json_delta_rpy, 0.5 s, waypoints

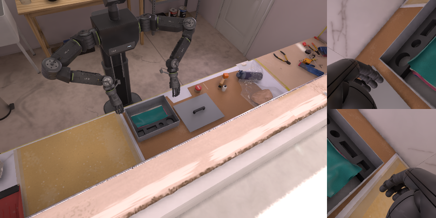R 453 -191 161, 0 0 -100, 100 9 0, 70, tips 12 -2 104, 18 80 106, 3 81 105, -10 81 102, -23 81 89. L 504 198 161, 0 0 -100, -97 25 0, 69, tips 12 1 104, 18 -80 105, 3 -80 105, -11 -81 102, -23 -81 89. Base. Camera 1197 -383 1248, -45 34 -83, 52 85 7

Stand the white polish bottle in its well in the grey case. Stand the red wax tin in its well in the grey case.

{"right": {"position": {"x": 0.1, "y": 0.1, "z": 0.4}, "rotation": {"roll": 0.1, "pitch": 0.0, "yaw": -0.1}, "grip": 1.00, "thumb": {"thumb_x": -0.1, "thumb_y": -8.6, "thumb_z": -0.9}, "index": {"index_x": 2.2, "index_y": 8.6, "index_z": -1.0}, "middle": {"middle_x": 2.2, "middle_y": 8.6, "middle_z": 0.4}, "ring": {"ring_x": 1.9, "ring_y": -47.4, "ring_z": -41.0}, "little": {"little_x": 6.3, "little_y": -50.3, "little_z": -26.5}}, "left": {"position": {"x": -0.1, "y": 0.0, "z": 0.1}, "thumb": {"thumb_x": 0.1, "thumb_y": -0.2, "thumb_z": -0.1}, "index": {"index_x": -0.1, "index_y": -0.2, "index_z": 0.0}, "middle": {"middle_x": 0.1, "middle_y": 0.2, "middle_z": -0.1}, "ring": {"ring_x": 0.0, "ring_y": -0.2, "ring_z": 0.0}, "little": {"little_x": 0.1, "little_y": -0.2, "little_z": 0.2}}}
